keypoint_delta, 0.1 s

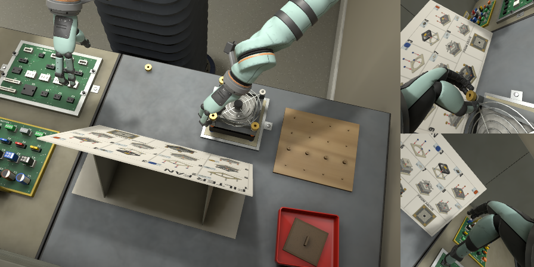R -263 689 460, 0 100 0, -25 0 -97, 81, tips 13 -10 103, 18 89 104, 3 90 105. L 30 837 406, 1 100 0, 78 -1 63, 22, tips 12 -22 104, 20 -57 106, 6 -57 105. Base. Camera 933, 0 92 39, 100 0 0

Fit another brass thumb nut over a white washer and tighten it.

R500500500 L499499501490500512507500486t500500500i500500500m500500500 B500500500
